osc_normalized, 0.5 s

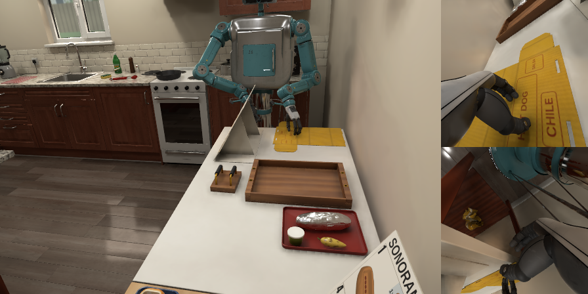R 271 -4 35, 88 43 -19, -39 43 -81, 40, tips 15 20 124, 21 74 125, 4 75 126. L 418 233 16, 1 0 -100, -79 -61 -1, 48, tips 17 -18 124, 21 -79 125, 4 -84 125. Base. Camera 2052 346 670, -87 -28 -41, -28 96 -7

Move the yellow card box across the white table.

[-0.016, 0.147, -0.084, -0.156, -0.336, 0.441, 0.17, 0.000, 0.000, 0.000, 0.000, 0.000, 0.000, 0.000, 0.000, 0.000, -0.117, -0.016, -0.002, 0.000, 0.000, 0.000, -0.18, -0.002, 0.026, 0.004, 0.000, -0.022, 0.000, -0.004, -0.013, -0.003, 0.000, 0.000, 0.000]
